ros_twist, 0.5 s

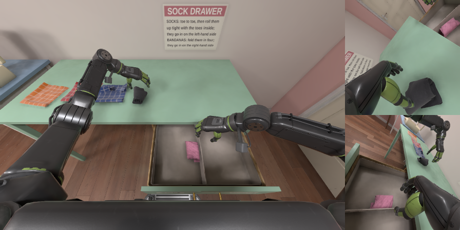R 341 -151 244, 1 2 -100, 43 90 2, 48, tips 15 15 124, 21 79 125, 4 79 126, -13 79 122, -27 81 109. L 654 195 284, 24 -5 -97, -12 99 -8, 89, tips 15 5 124, 21 -99 125, 4 -98 126, -13 -99 122, -27 -97 106. Base. Head 0 52. Camera 98 -1 720, 61 0 -79, 0 -100 0

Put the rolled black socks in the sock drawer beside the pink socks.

right_twist: {linear: {x: 0.042, y: -0.107, z: 0.071}, angular: {x: 0.13, y: -0.07, z: -0.50}}
right_gripper: {position: 0.041}
right_thumb: {thumb_x: 0.000, thumb_y: 0.007, thumb_z: 0.000}
right_index: {index_x: 0.000, index_y: -0.006, index_z: 0.000}
right_middle: {middle_x: 0.000, middle_y: -0.005, middle_z: 0.000}
right_ring: {ring_x: 0.000, ring_y: -0.003, ring_z: 0.000}
right_little: {little_x: 0.001, little_y: -0.004, little_z: 0.000}
left_twist: {linear: {x: -0.006, y: 0.025, z: -0.050}, angular: {x: 0.01, y: 0.02, z: -0.28}}
left_gripper: {position: 0.091}
left_thumb: {thumb_x: 0.000, thumb_y: 0.002, thumb_z: 0.000}
left_index: {index_x: 0.000, index_y: 0.000, index_z: 0.000}
left_middle: {middle_x: 0.000, middle_y: 0.000, middle_z: 0.000}
left_ring: {ring_x: 0.000, ring_y: 0.000, ring_z: 0.000}
left_little: {little_x: 0.000, little_y: 0.000, little_z: 0.000}
cmd_vel: {linear: {x: 0.000, y: 0.000}, angular: {z: 0.000}}
head: {pan: 0.00, tilt: 0.00}
